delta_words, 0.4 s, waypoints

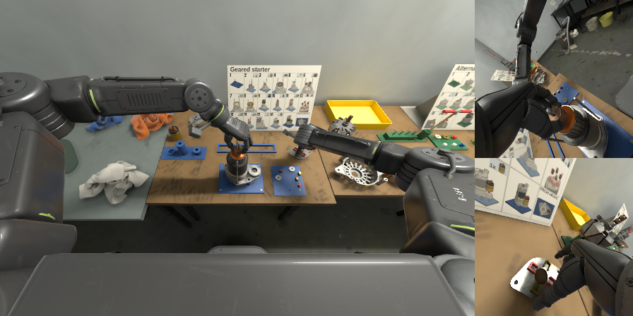R 301 589 441, 0 100 0, 74 0 67, 54, tips 12 -6 105, 13 85 105, 6 36 62, -8 34 55, -18 33 50. L 2 403 304, 1 100 2, -98 1 17, 19, tips 13 -24 104, 21 -55 105, 4 -55 105, -9 -35 47, -18 -35 43. Base. Head 0 56. Camera 622, 0 83 56, 100 0 0

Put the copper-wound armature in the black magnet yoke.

R right 0t500500500i500500500m500500500r500500500l500500499 L left 1 down 9 away 1 tipnear 1 close 15t502469486i496518493m501514493r500500500l500500500 B500500500 E500499
